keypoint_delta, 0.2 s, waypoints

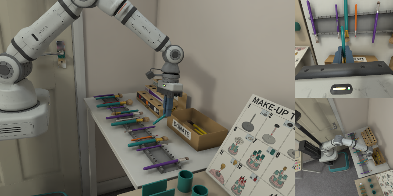R 94 391 897, -4 98 -18, -45 15 88, 8. Camera 522, 2 35 94, 100 -4 0

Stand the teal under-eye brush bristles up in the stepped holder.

R487485538536500519544499505
